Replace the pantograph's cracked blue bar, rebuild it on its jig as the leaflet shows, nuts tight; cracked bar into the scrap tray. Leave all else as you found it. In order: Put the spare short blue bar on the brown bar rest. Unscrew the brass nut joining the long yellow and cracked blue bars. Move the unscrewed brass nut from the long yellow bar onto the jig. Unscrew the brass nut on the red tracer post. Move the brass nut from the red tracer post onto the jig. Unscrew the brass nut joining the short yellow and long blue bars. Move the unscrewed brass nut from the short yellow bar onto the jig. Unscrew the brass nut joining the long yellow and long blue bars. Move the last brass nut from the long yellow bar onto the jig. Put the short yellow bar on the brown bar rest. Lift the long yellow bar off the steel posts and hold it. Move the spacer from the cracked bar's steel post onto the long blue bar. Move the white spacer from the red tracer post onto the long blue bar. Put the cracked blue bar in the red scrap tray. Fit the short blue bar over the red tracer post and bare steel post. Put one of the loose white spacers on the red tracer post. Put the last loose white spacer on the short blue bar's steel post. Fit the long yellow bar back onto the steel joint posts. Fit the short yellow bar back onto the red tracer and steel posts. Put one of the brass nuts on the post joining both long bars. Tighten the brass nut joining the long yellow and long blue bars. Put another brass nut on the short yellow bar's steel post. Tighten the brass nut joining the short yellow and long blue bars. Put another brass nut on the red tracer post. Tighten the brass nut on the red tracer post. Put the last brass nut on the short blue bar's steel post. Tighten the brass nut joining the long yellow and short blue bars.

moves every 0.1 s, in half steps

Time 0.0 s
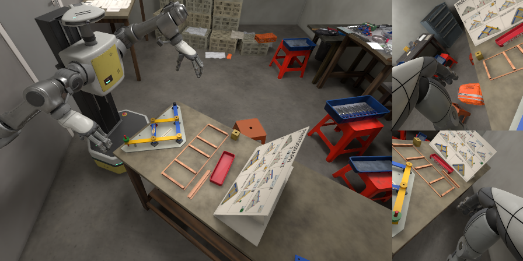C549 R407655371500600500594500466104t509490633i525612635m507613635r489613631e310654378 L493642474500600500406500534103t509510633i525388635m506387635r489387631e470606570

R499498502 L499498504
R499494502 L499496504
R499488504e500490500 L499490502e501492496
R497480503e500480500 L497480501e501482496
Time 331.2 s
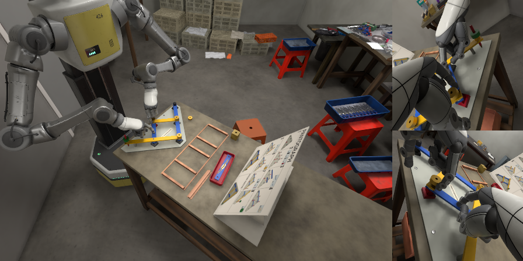C549 R435695411505600502599495516000t527586601i531619631m506544570r489541563e326660377 L444690442500600500484500599040t512487634i516408636m507453580r489456571e478660544

L481500525i500503500
L493500527e502496520
L506500527i499505499
L518500523
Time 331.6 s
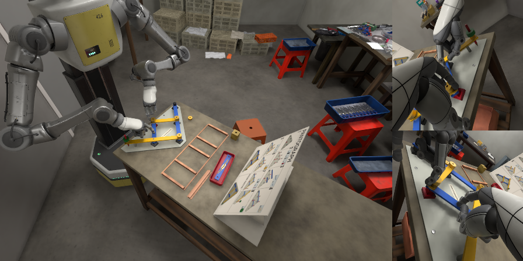C549 R435695411505600502599495516000t527586601i531619630m506544570r489541563e326660377 L443690448499600500484500599038t512487634i518412635m507453580r489456571e478660549

Ri499485505 L528500518i498504499
L533500507i498500500
L531500496i498497500
L526500486i499494501
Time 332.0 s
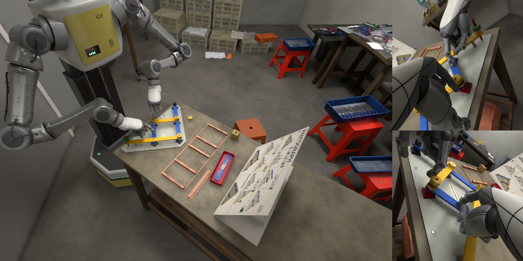C549 R435695411505600501599495516000t527586601i531618631m506544570r489541563e326660377 L449690449500600500484500599035t512487634i516418635m507453580r489456571e480657553

L518500479i499493501
L505498472i500492501
L494498473i500494500
Ri499487504 L482498477i501494500
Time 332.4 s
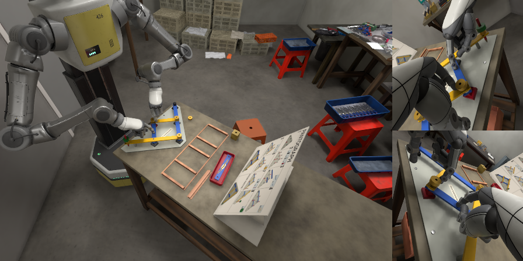C549 R435695411505600502599495516000t527586601i531618632m506544570r489541563e326660377 L450690444500600500484500599039t512487634i515410636m507453580r489456571e481657548

L474500483
L468498494
L469498504i502502500
Ri498487503 L474500514i502505500
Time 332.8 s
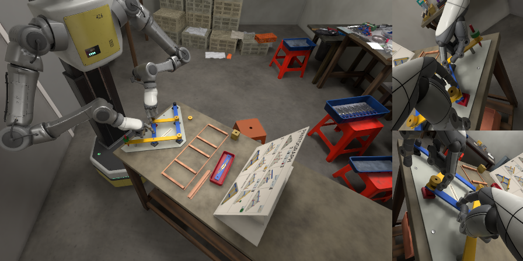C549 R435695410505600502599495516000t527586601i531618631m506544570r489541563e326660377 L444690443500600500484500599041t512487634i516405635m507453580r489456571e479660545

L482500521i501507500
L493500527i500507500
Ri498487504 L506500527i500507500
L518500523i499506500e514482528
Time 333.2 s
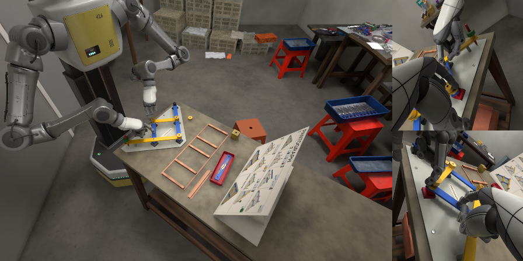C549 R435695411505600502599495516000t527586601i531619631m506544570r489541563e326660377 L443690448499600500484500599038t512487634i518412635m507453580r489456571e477661549

L528500518
L533500507
L531500496
L526500486i499496500
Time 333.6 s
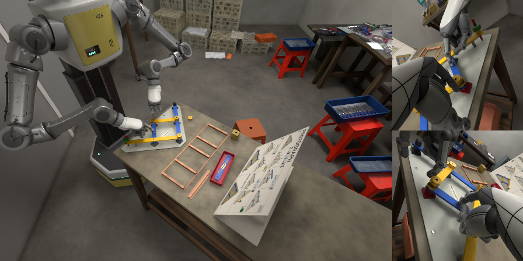C549 R435695411505600501599495516000t527586601i531619631m506544570r489541563e326660377 L449690449500600500484500599035t512487634i517418635m507453580r489456571e481657553

L518500479i499494500
L506498475i499493500
Ri499487504 L495498471i499492500
L484498467i500493500
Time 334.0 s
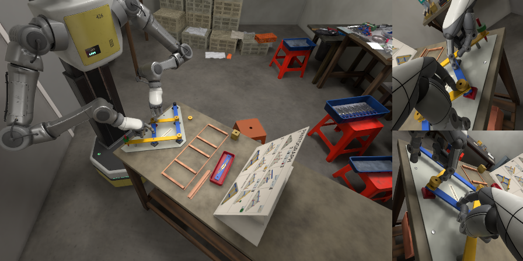C549 R435695411505600502599495516000t527586601i531618631m506544570r489541563e326660377 L450690443500600500484500599038t512487634i515411635m507453580r489456571e482657548

L477498467i501495500
L484498480
Li501501500
L499500502i501503500
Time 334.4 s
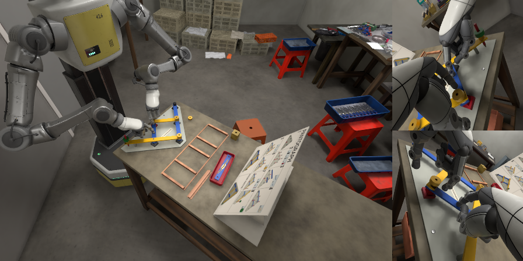C549 R435695410505600502599495516000t527586601i531619631m506544570r489541563e326660377 L447690440500600500484500599039t512487634i516409635m507453580r489456571e481659543

hold
L497500503
L484500511
L472500520
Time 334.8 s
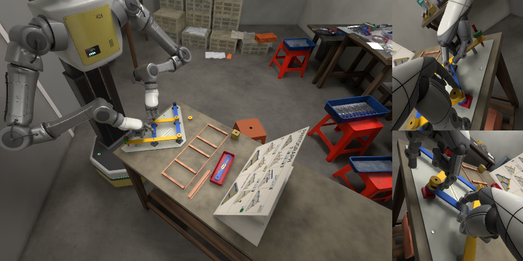C549 R435695410505600502599495516000t527586601i531618631m506544570r489541563e326660377 L445690441500600500484500599039t512487634i516410635m507453580r489456571e480659543

L473500525
L482500528
Ri498487504 L494500530i500504500
L505500529i499505500
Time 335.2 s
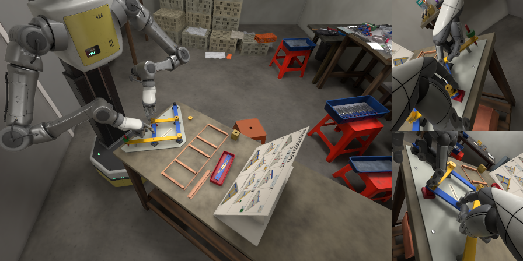C549 R435695411505600502599495516000t527586601i531619631m506544570r489541563e326660377 L442690447500600500484500599039t512487634i517410635m507453580r489456571e477661548

L517500525
L528500518e519478525
L533500507e522476516
L535498497
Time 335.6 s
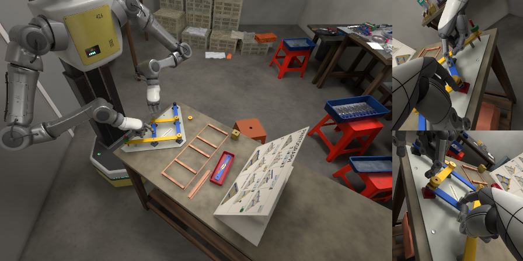C549 R435695411505600501599495516000t527586601i531619631m506544570r489541563e326660377 L448690450500600500484500599036t512487634i516415635m507453580r489456571e480657553

L528500486i499497500
L518500477i499496500
L505498472i500498500
L494498473i501497500
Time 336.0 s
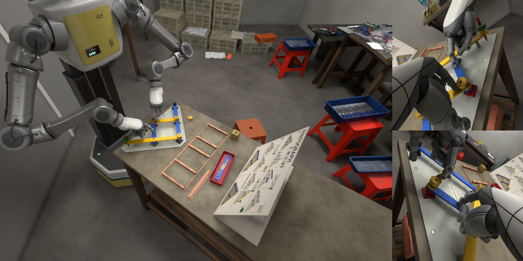C549 R435695411505600502599495516000t527586601i531618631m506544570r489541563e326660377 L451690445499600500484500599037t512487634i515413635m507453580r489456571e482656550

L480498477
L470498482
L466500495i501500501
Ri499488503 L466500506
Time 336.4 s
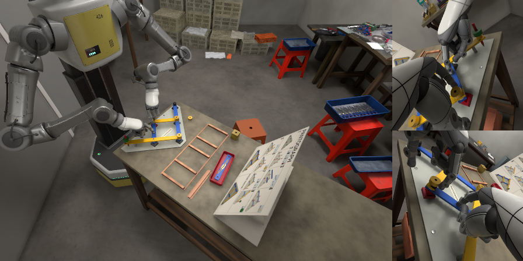C549 R435695410505600502598495517000t527586601i531618631m506544570r489541563e326660377 L445690442500600500484500599040t512487634i516406635m507453580r489456571e480659544

L471500518i501504501
L479500525i501506500
Ri498488504 L492500529i501507500
L505500529i501506499
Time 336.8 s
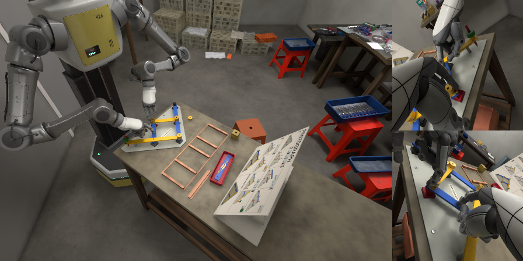C549 R435695410505600502599495516000t527586601i531619631m506544570r489541563e326660377 L442690447500600500484500599039t512487634i517410636m507453580r489456571e478661547

L519500525i500505499
Ri498487504 L527500520
L533500509
L533500496i499499500e520478505
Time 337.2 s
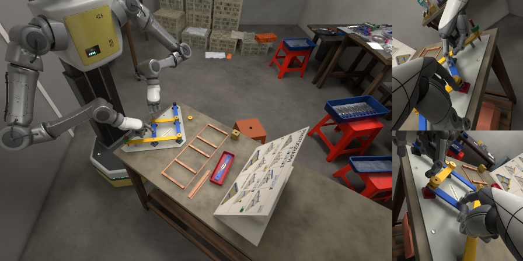C549 R435695411505600501599495516000t527586601i531619631m506544570r489541563e326660377 L448690450500600500484500599036t512487634i517415635m507453580r489456571e480658553

L526500486i499498501
Ri499487504 L518498477i499496501
L505500472
L493500470i500496500
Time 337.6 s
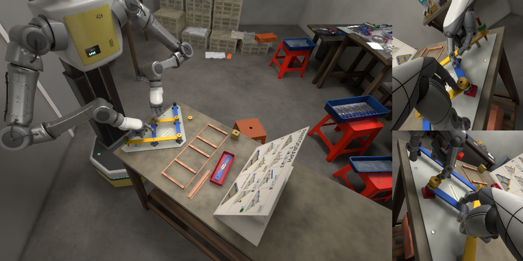C549 R435695411505600502599495516000t527586601i531618631m506544570r489541563e326660377 L451690445499600500484500599037t512487634i516413636m507453580r489456571e483656550

L482498471
L477498473
L482498483i501498500
Li501500500
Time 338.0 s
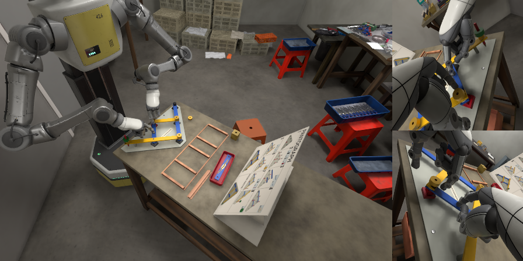C549 R435695410505600502599495516000t527586601i531619631m506544570r489541563e326660377 L447690440500600500484500599039t512487634i516410636m507453580r489456571e481658543

Li500501500
hold
L500500500
hold
Ri498488504
hold
hold
hold
hold
hold
Ri499488503
hold
hold
hold
hold
hold
hold
hold
hold
Ri498487504
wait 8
Ri499487505
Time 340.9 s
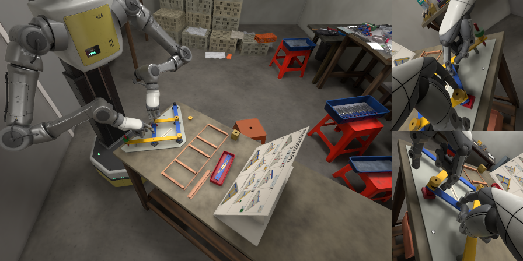C549 R435695411505600502599495516000t527586601i531619631m506544570r489541563e326660377 L448690440500600500484500599038t512487634i516411636m507453580r489456571e481658543

hold
hold
Ri499489504
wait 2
Ri498488503
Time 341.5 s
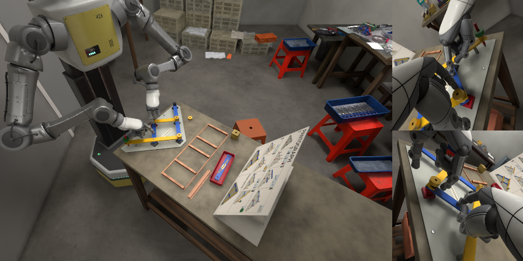C549 R435695410505600502599495516000t527586601i531619632m506544570r489541563e326660377 L447690440500600500484500599038t512487634i516411636m507453580r489456571e481658543

hold
hold
hold
hold
Ri499488503
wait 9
Ri498488504
hold
hold
hold
R496514501 Lt500502500
